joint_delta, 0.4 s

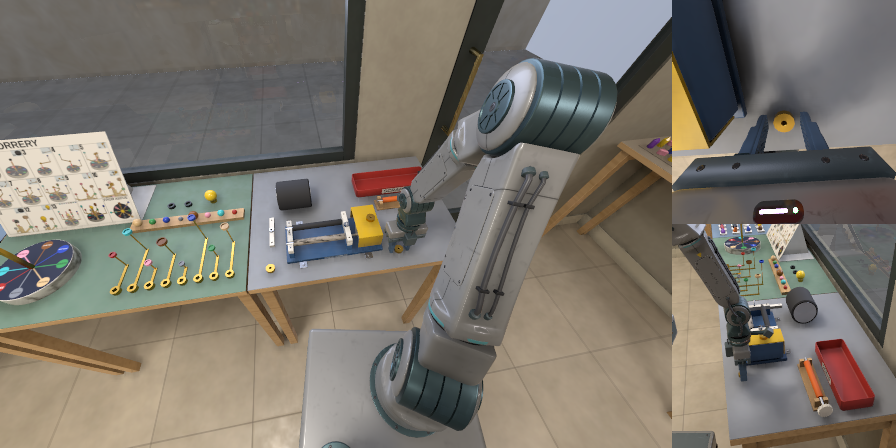R joints 20 30 16 129 -21 23 1, 441 -41 19, 0 0 -100, 20 -98 0, 42. Torso joints 490. Base. Camera -1 152 695, 62 2 -79, 2 -100 0

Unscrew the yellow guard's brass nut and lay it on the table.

R502467505498537531528500 B500500500
